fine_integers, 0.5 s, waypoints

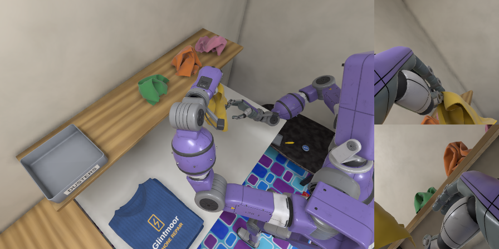R 499 -65 1075, 34 94 10, 88 -35 32, 43, tips 15 21 124, 21 78 125, 4 81 125, -13 80 122. L 523 92 1364, 21 -64 -74, -23 71 -67, 0, tips 16 -50 120, 22 -60 126, 5 -45 120, -12 -50 122. Base. Camera 288 509 1826, 36 -42 -83, -76 -65 0
49900,-6488,107503,-12533,-12335,-17602,4309,1527,2134,12376,2101,7767,12522,372,8120,12517,-1277,8025,12153,52262,9194,136381,-4438,27916,-10728,0,1637,-5012,12043,2177,-5997,12631,531,-4475,12007,-1249,-4954,12157,0,0,0

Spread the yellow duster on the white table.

51431,-1637,105989,-11733,-8709,-18826,4950,1537,1449,12463,2100,7893,12521,369,7901,12512,-1280,7974,12151,52266,9209,136383,-4429,27916,-10743,0,2068,-7923,10137,1930,-3066,11212,515,-4217,11867,-1249,-4993,12158,10,7,0
